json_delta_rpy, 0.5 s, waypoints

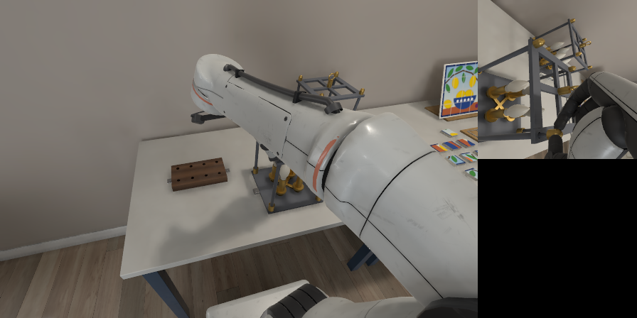R 425 -94 1106, -28 -40 -87, 76 -65 5, 2, tips 25 49 155, 26 80 157, 9 64 89, -14 61 79, -31 59 72. Base. Head -14 43. Camera 21 136 1496, 71 -18 -68, -25 -97 0

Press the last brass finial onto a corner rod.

{"arm": {"position": {"x": -0.5, "y": -0.7, "z": -21.2}, "rotation": {"roll": 0.1, "pitch": -0.2, "yaw": 0.4}, "grip": 0.00, "thumb": {"thumb_x": 0.7, "thumb_y": 8.6, "thumb_z": -3.4}, "index": {"index_x": 1.8, "index_y": -8.9, "index_z": -4.4}, "middle": {"middle_x": 0.0, "middle_y": 0.0, "middle_z": -0.1}, "ring": {"ring_x": -0.2, "ring_y": 0.4, "ring_z": -0.3}, "little": {"little_x": 0.9, "little_y": -0.7, "little_z": 0.9}}, "base": {"forward": -0.1, "left": -0.5, "turn_left": 0.0}}
